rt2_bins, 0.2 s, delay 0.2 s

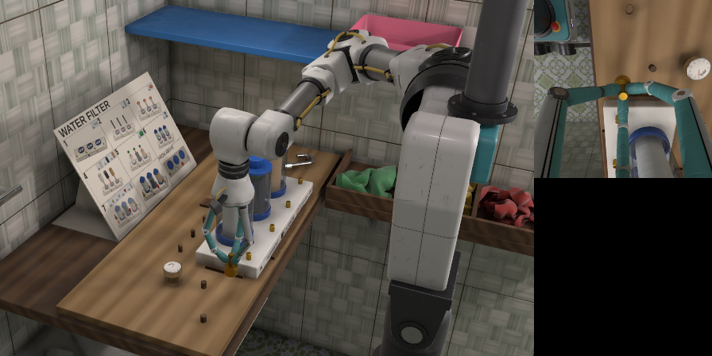R 398 -164 884, 0 0 -100, 87 -50 0, 7, tips 0 -10 199, 9 5 199, -9 5 199. Base. Camera -25 841 1702, 29 -82 -50, -93 -36 5

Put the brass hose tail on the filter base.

0 122 112 125 128 128 128 247 128 128 128 128 128 128 128 128 128 128 128 128
